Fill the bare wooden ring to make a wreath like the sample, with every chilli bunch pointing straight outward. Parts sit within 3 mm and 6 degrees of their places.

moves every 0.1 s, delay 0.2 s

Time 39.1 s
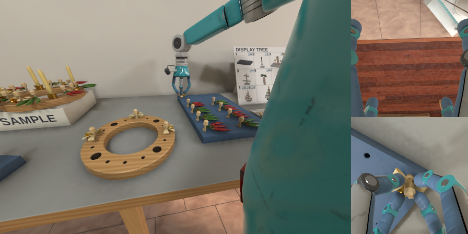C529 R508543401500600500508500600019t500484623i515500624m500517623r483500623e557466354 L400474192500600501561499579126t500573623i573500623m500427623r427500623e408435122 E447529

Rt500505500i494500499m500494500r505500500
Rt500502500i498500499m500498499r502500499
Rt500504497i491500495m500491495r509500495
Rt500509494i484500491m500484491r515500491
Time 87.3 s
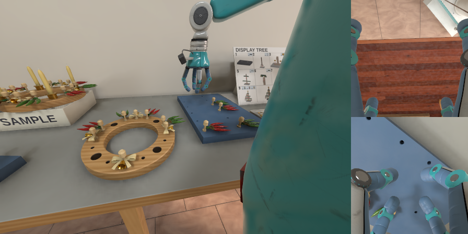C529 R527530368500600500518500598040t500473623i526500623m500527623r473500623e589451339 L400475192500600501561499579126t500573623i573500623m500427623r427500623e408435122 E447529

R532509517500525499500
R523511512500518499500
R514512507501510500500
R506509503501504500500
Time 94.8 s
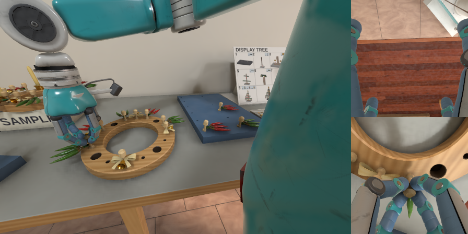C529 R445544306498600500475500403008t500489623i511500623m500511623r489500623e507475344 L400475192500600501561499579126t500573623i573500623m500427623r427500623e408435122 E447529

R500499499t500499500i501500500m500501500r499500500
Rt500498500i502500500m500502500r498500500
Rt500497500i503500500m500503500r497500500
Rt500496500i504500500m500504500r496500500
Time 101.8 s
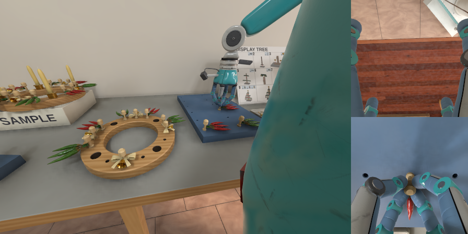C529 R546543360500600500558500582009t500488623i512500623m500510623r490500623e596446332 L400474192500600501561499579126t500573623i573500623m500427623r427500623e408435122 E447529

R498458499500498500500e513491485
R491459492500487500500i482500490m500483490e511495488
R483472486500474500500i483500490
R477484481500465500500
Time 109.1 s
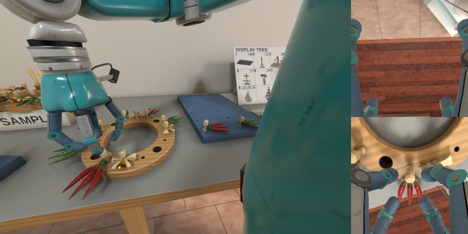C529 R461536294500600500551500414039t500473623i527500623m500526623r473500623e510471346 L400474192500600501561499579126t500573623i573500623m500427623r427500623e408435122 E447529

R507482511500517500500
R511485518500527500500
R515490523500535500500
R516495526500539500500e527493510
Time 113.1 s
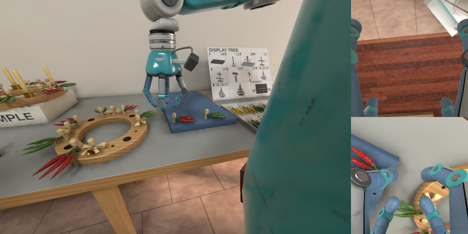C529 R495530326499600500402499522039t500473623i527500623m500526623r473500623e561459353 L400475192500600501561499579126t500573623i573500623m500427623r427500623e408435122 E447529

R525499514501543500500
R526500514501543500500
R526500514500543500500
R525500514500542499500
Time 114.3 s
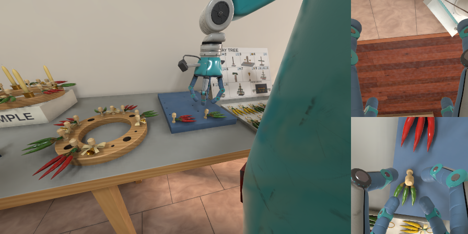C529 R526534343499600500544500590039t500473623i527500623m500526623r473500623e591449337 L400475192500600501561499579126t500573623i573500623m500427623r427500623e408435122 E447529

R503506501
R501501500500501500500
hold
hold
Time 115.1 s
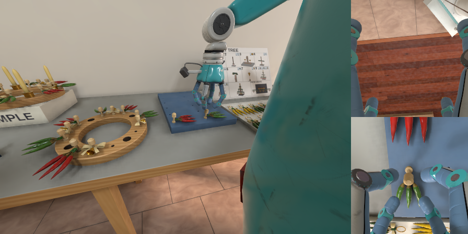C529 R527540344500600500552500585033t500477623i524500623m500524623r476500623e590451338 L400475192500600501561499579126t500573623i573500623m500427623r427500623e408435122 E447529

R500509500t500505500i496500500m500496500
R500506500t500505500i496500500m500496500r505500500
R500503500t500505500i496500500m500496500r505500500
Rt500505500i496500500m500496500r505500500
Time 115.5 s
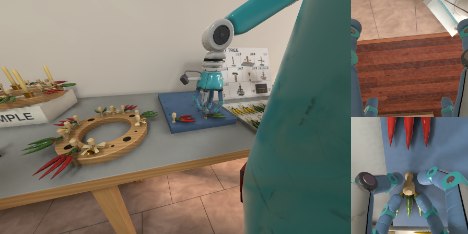C529 R527544344500600500552500585024t500482623i521500623m500520623r480500623e589453340 L400475192500600501561499579126t500573623i573500623m500427623r427500623e408435122 E447529

Rt500505500i496500500m500496500r505500500
Rt500505500i495500500m500496500r505500500
Rt500505500i495500500m500496500r505500500
Rt500499500i495500500m500496500r505500500
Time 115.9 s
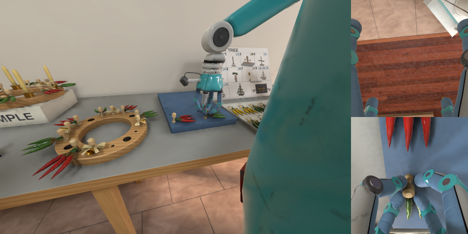C529 R527544344500600500552500585013t500489623i515500623m500515623r486500623e589453340 L400475192500600501561499579126t500573623i573500623m500427623r427500623e408435122 E447529

Ri495500500m500496500
Ri495500500m500501500r500500499
R501495500t500504498i496500498m500497498r505500497
R500477500t500509496i490500494m500490495r512500494
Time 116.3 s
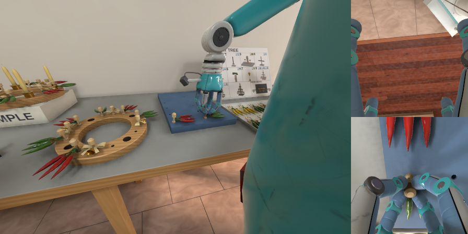C529 R527544344500600500552500585013t500487623i512500624m500514623r487500624e589453340 L400475192500600501561499579126t500573623i573500623m500427623r427500623e408435122 E447529

R499459499500498500500t500512494i485500490m500484491r518500490
R494461496500486500500t500508496i488500493m500487494r515500493
R488474493500473500500m500488494
R482485491500463499500
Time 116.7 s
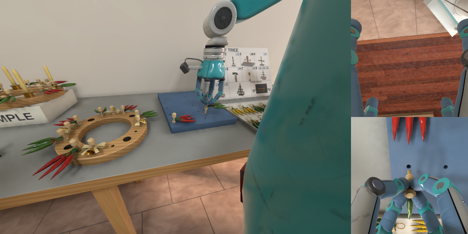C529 R526531344500600500545500590009t500490622i511500622m500512622r489500623e592448336 L400475192500600501561499579126t500573623i573500623m500427623r427500623e408435122 E447529

R480490489500458499500r514500492
R480493488499457500500i489500494
R480495489499457500500
R480497489500457500500e479505513
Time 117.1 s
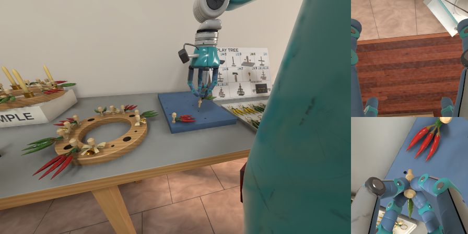C529 R517526339501600500478500598009t500490622i511500623m500512622r489500623e586451341 L400475192500600501561499579126t500573623i573500623m500427623r427500623e408435122 E447529

R480498489500457500500
R480497489499456500500
R480498489499456500500
R480498489499457500500
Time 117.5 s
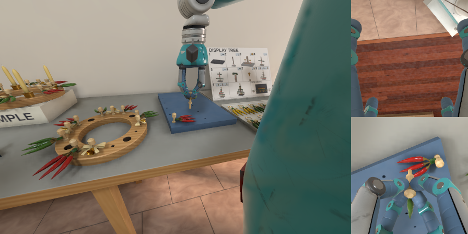C529 R509526335501600500429501570009t500490622i511500623m500512622r489500623e577454347 L400475192500600501561499579126t500573623i573500623m500427623r427500623e408435122 E447529

R480499489499457500500
R480499488499457500500
R480499488499456500500e472505507
R480499489499456500500
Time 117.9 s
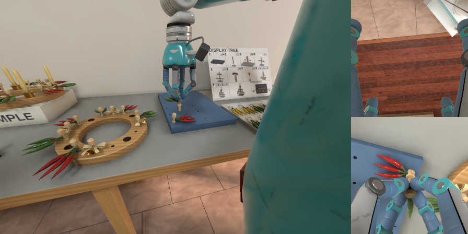C529 R499526329502600500400502504009t500490622i511500623m500512622r489500623e566458351 L400475192500600501561499579126t500573623i573500623m500427623r427500623e408435122 E447529

R480499489499457500500
R480499489499457500500
R480499489499457500500
R480499488499456500500
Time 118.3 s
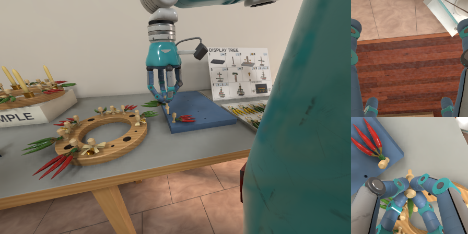C529 R490526324503600500418502442009t500490622i511500623m500512622r489500623e555460353 L400475192500600501561499579126t500573623i573500623m500427623r427500623e408435122 E447529

R480499488499456500500e474503501
R481500489499457500500t500508496i490501495m501488494
R481500489499457500500
R480500488498456500500
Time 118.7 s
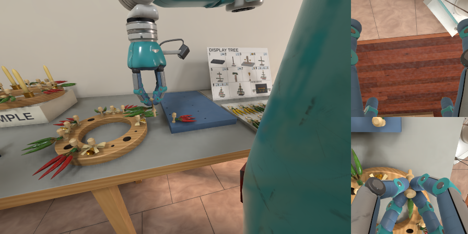C529 R482526320503600501463502407009t500490622i511500623m500512622r489500623e543462354 L400474192500600501561499579126t500573623i573500623m500427623r427500623e408435122 E447529

R480500488498456500500
R480501489499457500500i489501494m501487493r515501491
R480501489499457500500i490501495m501488494r514501492
R480502489498456500500i490501495m501488494r514501492e475502494
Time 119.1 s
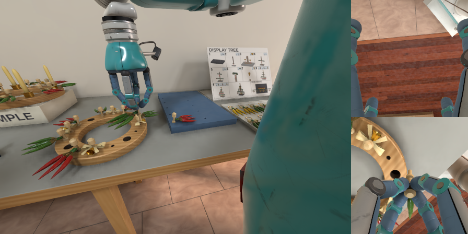C529 R473527315504600501528500404009t500490623i511500623m500512622r489500623e532465353 L400474192500600501561499579126t500573623i573500623m500427623r427500623e408435122 E447529

R481503489498457500500t500509495i489501494m501487493r515501491
R481504489499458500500t500510495i487501493m501485492r517501490
R482505489499460500500t500511494i485501492m502484491r519501489
R485506491499466499500t500508496i490501495m502488494r514501492
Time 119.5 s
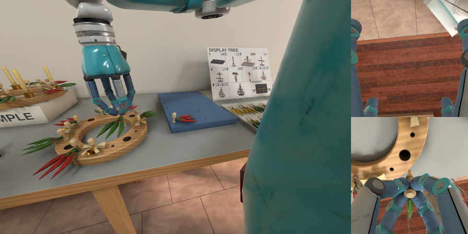C529 R463529310504600501584497446008t500490623i511500623m500512622r489500623e521467350 L400475192500600501561499579126t500573623i573500623m500427623r427500623e408435122 E447529

R489508493499473500500i490501495m502488494r514501492
R493509495499481500500i490501495m502488494r514501492
R496508497499489500500i490501495m502488494r514501492
R498505498500495500500i490501495m502488494r514501492
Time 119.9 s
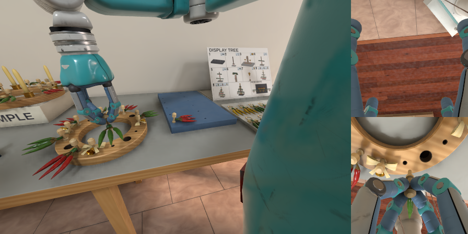C529 R458532308505600501597496478009t500490623i511500623m500512622r489500623e515470348 L400475192500600501561499579126t500573623i573500623m500427623r427500623e408435122 E447529

Ri490501495m502488494r514501492
Ri490501495m502488494r514501492
Ri490501495m502488494r514501492
Ri490501495m502488494r514501492
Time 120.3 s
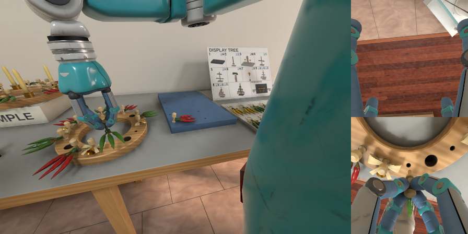C529 R458534307505600502598496482009t500490623i511500623m500512623r489500623e514471347 L400475192500600501561499579126t500573623i573500623m500427623r427500623e408435122 E447529

Ri490501495m502488494r514501492
R501503500499500501500i490501495m502488494r514501492
R502511500498501503500i490501495m502488494r514501492
R502515499498501503500i490501495m502488494r514501492
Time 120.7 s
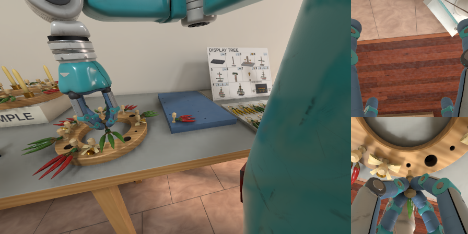C529 R458535308503600501598497482009t500490623i511500623m500512623r489500623e515472348 L400475192500600501561499579126t500573623i573500623m500427623r427500623e408435122 E447529

R501511499t501508496i490501495m502488494r514501492
R500508499t501508496i490501495m502488494r514501492
R500509500i490501495m502488494r514501492
R501509500i490501495m503488494r514501492
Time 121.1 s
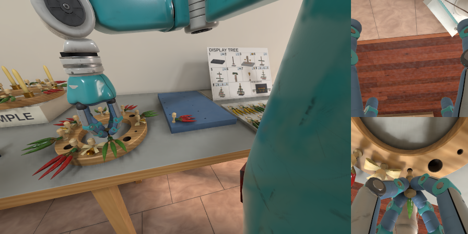C529 R458541307502600499598498481009t500490623i511500623m500512623r489500623e516475348 L400475192500600501561499579126t500573623i573500623m500427623r427500623e408435122 E447529

R501507500i490501495m503488494r514501492
R501504499i490501495m503488493r514501492
Ri490501495m503488493r514501492
Rt501508495i490501494m503488493r514501492
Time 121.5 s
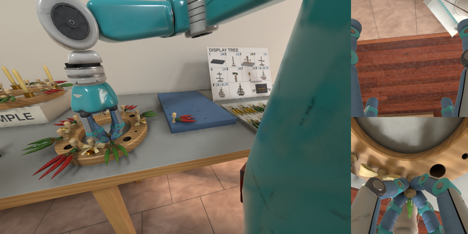C529 R458544307501600499598498481009t500490623i511500623m500512622r489500623e516478348 L400475192500600501561499579126t500573623i573500623m500427623r427500623e408435122 E447529

R500499500i490501495m503488494r514501492
Rt501508496i490501495m503488494r514501492
R501499500499500500500t501508496i490501495m503488494r514501492
Rt501508496i490501495m503488493r514501492
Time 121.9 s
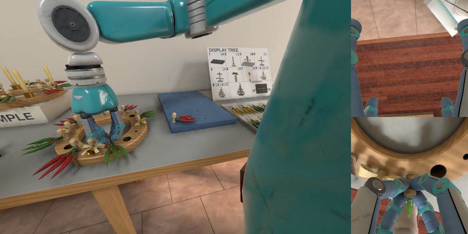C529 R458544307501600499598498481008t500490622i511500623m500512622r489500623e516478348 L400475192500600501561499579126t500573623i573500623m500427623r427500623e408435122 E447529

R500499500499499501500t500504498i495501498m501494497r507501497
R500499500t500500499i499500500m500499500r501500500
Rt500498500i501500500m500501500r499500500
Rt500497500i503500500m500503500r498500500
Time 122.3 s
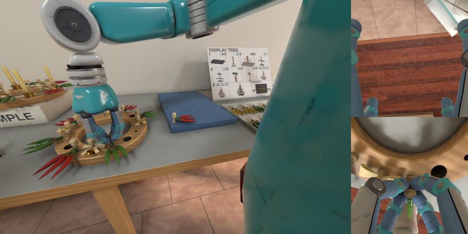C529 R458544308501600498598499482011t500489623i512500623m500513623r488500624e517478348 L400475192500600501561499579126t500573623i573500623m500427623r427500623e408435122 E447529

Rt500497500i504500500m500504500r497500500
Rt500492500i509500499m500508500r491500499
Rt500487500i513500500m500512500r486500499
hold
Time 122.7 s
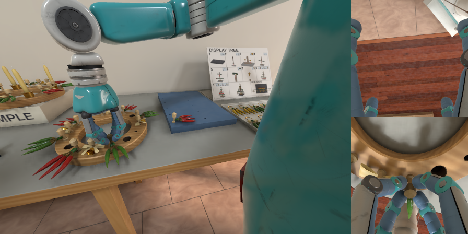C529 R458544308501600498598499482019t500485623i516500623m500517623r485500624e517478348 L400475192500600501561499579126t500573623i573500623m500427623r427500623e408435122 E447529

hold
Rr497500500
hold
R501497500
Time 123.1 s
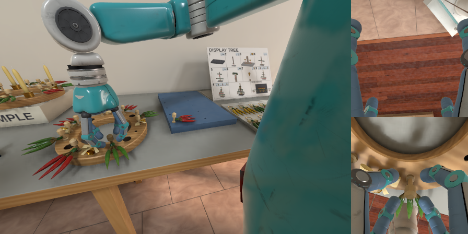C529 R458544308501600498598499482039t500474623i526500623m500526623r473500623e517478348 L400475192500600501561499579126t500573623i573500623m500427623r427500623e408435122 E447529

R501495500
R500492499
R500489499
R501486500502500500500
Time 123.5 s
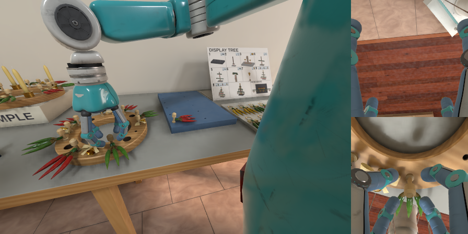C529 R458543308501600498598499482040t500474623i527500623m500527623r473500623e517477348 L400475192500600501561499579126t500573623i573500623m500427623r427500623e408435122 E447529

R501486500
R500489499501500501500
R500493500
R501496500
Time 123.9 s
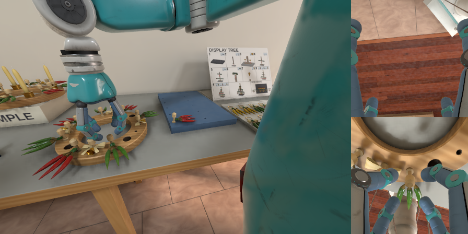C529 R458538308500600500598500482040t500474623i527500623m500527623r473500623e517474349 L400475192500600501561499579126t500573623i573500623m500427623r427500623e408435122 E447529

hold
hold
hold
hold
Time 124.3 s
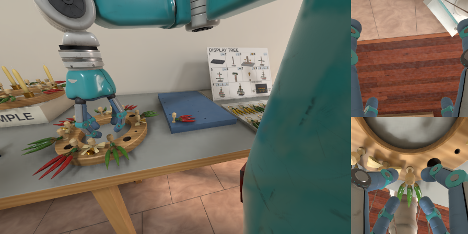C529 R458537308500600500598500482040t500474623i527500623m500527623r473500623e517474349 L400475192500600501561499579126t500573623i573500623m500427623r427500623e408435122 E447529

hold
R501500499
hold
hold
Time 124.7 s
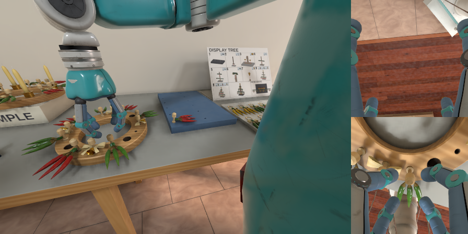C529 R458537307500600500598500482040t500474623i527500623m500527623r473500623e517474349 L400475192500600501561499579126t500573623i573500623m500427623r427500623e408435122 E447529

hold
R502493501500506500500
R504488503500513500500
R508487505500523500500e508490503
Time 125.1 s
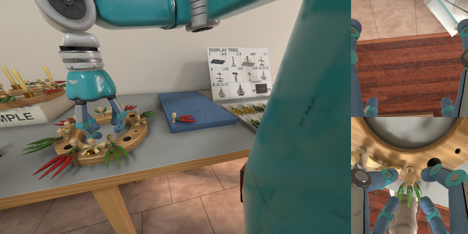C529 R458536308500600500598500479040t500474623i527500623m500527623r473500623e517473349 L400475192500600501561499579126t500573623i573500623m500427623r427500623e408435122 E447529

R511488507500532500500
R512491509501538499500
R513493509500542499500
R513494509500544500500
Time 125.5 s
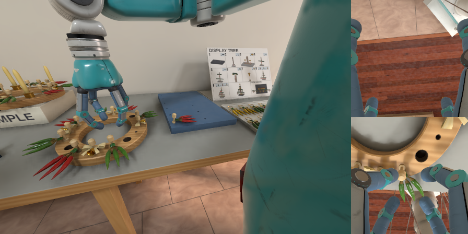C529 R463532311500600500574500433040t500474623i527500623m500527623r473500623e522470351 L400475192500600501561499579126t500573623i573500623m500427623r427500623e408435122 E447529

R514495510500544500500
R514496510501543500500
R514497509501543499500e516494504
R513498510500544499500e515494503
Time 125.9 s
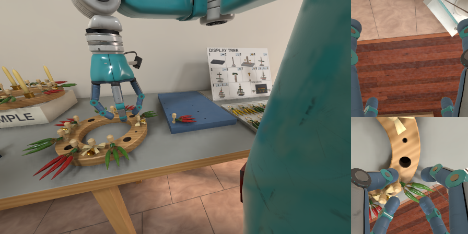C529 R468531315500600500526500403040t500474623i527500623m500527623r473500623e530469353 L400475192500600501561499579126t500573623i573500623m500427623r427500623e408435122 E447529

R513498510500544500500
R514498509500544500500
R514497509500544500500
R514498509500544500500
